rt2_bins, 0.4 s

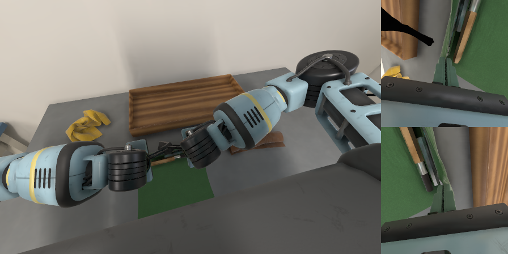R 425 -79 44, 54 1 -84, 84 0 54, 2. L 413 72 52, 55 0 -84, -84 0 -55, 2. Base. Head -14 52. Camera 160 -19 500, 60 -15 -78, -25 -97 0

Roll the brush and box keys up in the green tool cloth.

0 117 128 119 129 94 128 248 114 128 117 127 94 128 247 128 128 128 128 128
